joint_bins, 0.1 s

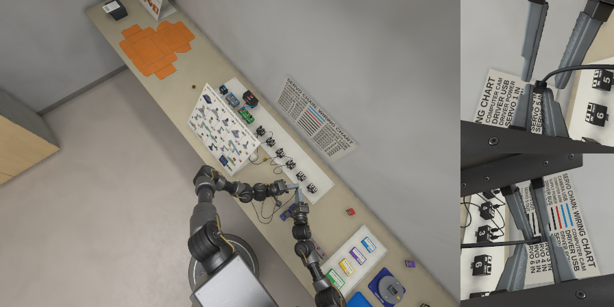R joints 43 5 -88 74 22 -13 -39, 590 160 1032, 66 74 -13, 14 5 99, 28. L joints 31 43 -77 96 33 -9 -36, 602 190 1030, 88 -47 -10, -14 -5 -99, 12. Torso joints 929. Base. Camera 105 263 2284, 25 22 -94, 78 -62 6

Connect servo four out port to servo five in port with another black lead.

128 128 128 128 128 128 128 64 128 128 128 128 128 128 128 0 128 128 128 128
